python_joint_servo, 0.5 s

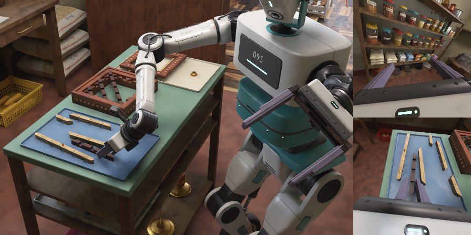R joints 81 17 -105 81 -131 97 128, 572 -213 26, 35 -58 -73, -85 -52 0, 24. L joints 15 64 46 138 66 -93 -124, 424 424 440, 95 8 -29, 20 -88 44, 128. Torso joints 305. Base. Camera 885 931 967, -38 -73 -57, -89 45 1
right.servo_j([1.407, 0.297, -1.836, 1.409, -2.282, 1.699, 2.240])
right.gripper.move(0.024)
left.servo_j([0.264, 1.115, 0.805, 2.414, 1.161, -1.621, -2.169])
left.gripper.move(0.128)
torso.move(0.305)
base.move(0.000, 0.000, 0.000)

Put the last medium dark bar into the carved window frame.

right.servo_j([1.413, 0.338, -1.839, 1.400, -2.292, 1.664, 2.204])
